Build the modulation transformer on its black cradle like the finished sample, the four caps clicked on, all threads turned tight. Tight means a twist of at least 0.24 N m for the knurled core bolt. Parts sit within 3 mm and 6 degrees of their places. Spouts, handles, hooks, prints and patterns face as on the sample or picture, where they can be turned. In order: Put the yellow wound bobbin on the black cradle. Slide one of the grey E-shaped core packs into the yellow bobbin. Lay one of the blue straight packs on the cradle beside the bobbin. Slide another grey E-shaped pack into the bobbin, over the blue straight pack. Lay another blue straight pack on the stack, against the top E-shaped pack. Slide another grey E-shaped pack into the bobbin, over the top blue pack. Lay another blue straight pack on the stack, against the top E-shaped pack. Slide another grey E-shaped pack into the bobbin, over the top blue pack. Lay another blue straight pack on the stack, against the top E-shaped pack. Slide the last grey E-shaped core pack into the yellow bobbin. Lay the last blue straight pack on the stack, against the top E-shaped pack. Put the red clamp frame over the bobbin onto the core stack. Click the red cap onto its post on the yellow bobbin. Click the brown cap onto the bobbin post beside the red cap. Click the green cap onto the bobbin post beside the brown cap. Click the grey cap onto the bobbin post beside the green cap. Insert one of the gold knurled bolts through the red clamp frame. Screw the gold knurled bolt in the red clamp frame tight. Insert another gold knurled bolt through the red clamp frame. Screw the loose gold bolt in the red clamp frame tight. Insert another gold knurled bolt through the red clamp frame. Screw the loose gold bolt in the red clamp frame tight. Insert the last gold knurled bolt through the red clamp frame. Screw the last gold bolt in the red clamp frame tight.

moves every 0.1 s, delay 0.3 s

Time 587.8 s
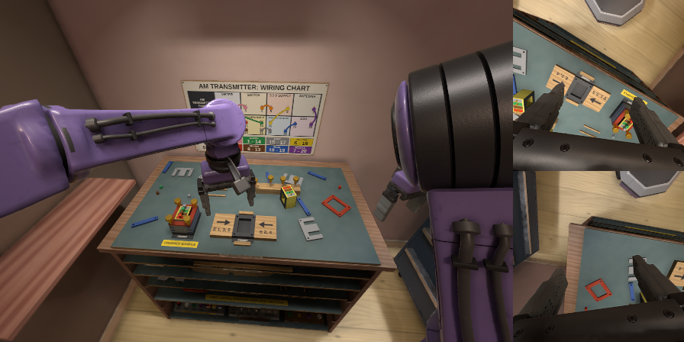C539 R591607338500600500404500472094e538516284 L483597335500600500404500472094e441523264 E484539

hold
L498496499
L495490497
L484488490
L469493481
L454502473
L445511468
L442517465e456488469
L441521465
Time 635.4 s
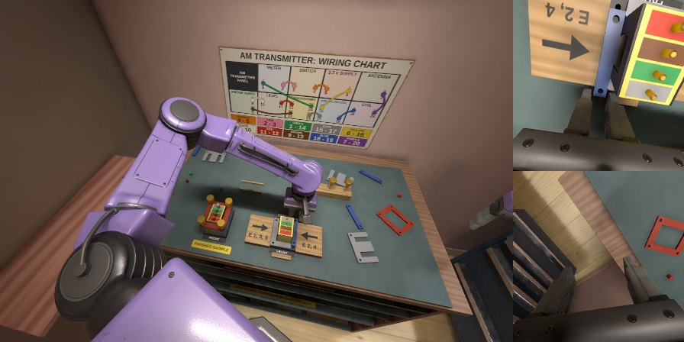C548 R655629311500600500419500559069e613565239 L533659340500600500402500519022e459566344 E536548

L500500500500500500478
hold
hold
hold
L500500498
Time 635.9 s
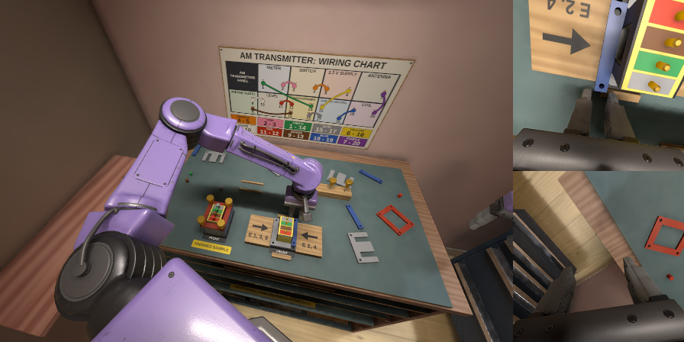C548 R655629311500600500419500559069e613565239 L534659342500600500402500519022e459566344 E536548

L499500496
L499500493
L498500492
L498500492e499500500
L499500494e499501500
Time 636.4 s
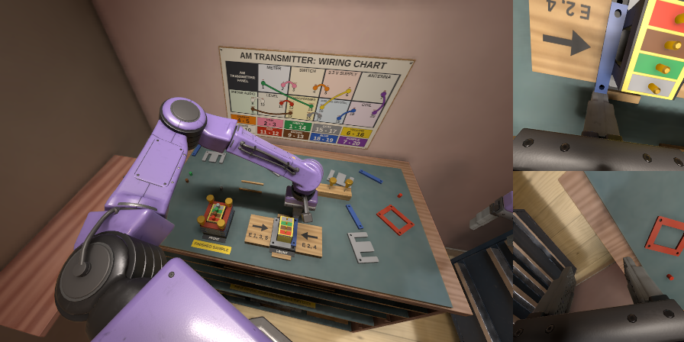C548 R655629311500600500419500559069e613565239 L534659341500600500402500519000e459566344 E536548

L499500495e499501500
Le500501500
hold
hold
hold
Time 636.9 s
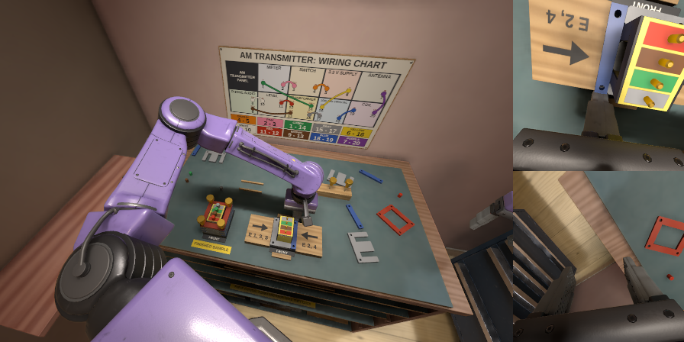C548 R655629311500600500419500559069e612565239 L533659339500600500402500519000e459565344 E536548

hold
L499499498
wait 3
L500493501
L501486505
L500472510
L499463518500499500510e487487499
L496464532499491500508
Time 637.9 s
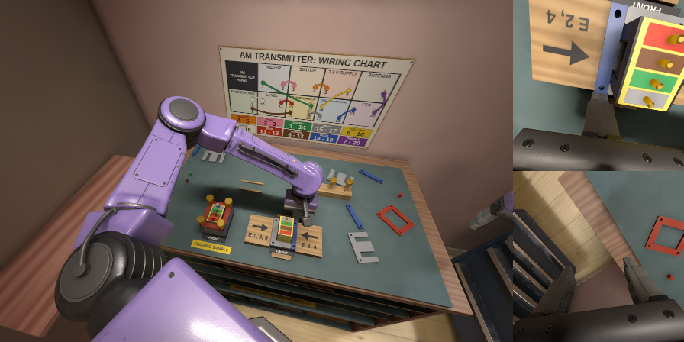C548 R655629311500600500419500559069e612565239 L533659338500600500402500519000e459565343 E536548

L494470547499482500504
L492480559498473500500
L492484565498469500515e498500500
L491487567498467500500
L491488567499466500507
